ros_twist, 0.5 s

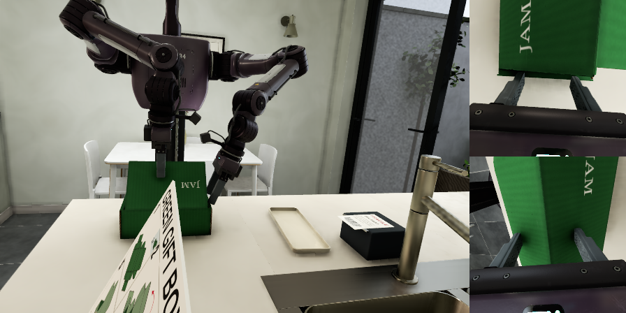R 481 -17 165, -20 -1 -98, 98 1 -20, 79. L 506 121 87, 1 -38 -92, -100 1 -1, 69. Base. Camera 1302 9 388, -95 21 -22, 20 98 7

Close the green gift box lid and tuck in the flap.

right_twist: {linear: {x: -0.006, y: 0.001, z: -0.044}, angular: {x: 0.01, y: -0.62, z: 0.01}}
right_gripper: {position: 0.062}
left_twist: {linear: {x: 0.000, y: 0.000, z: 0.000}, angular: {x: 0.00, y: 0.00, z: 0.00}}
left_gripper: {position: 0.069}
cmd_vel: {linear: {x: 0.000, y: 0.000}, angular: {z: 0.000}}
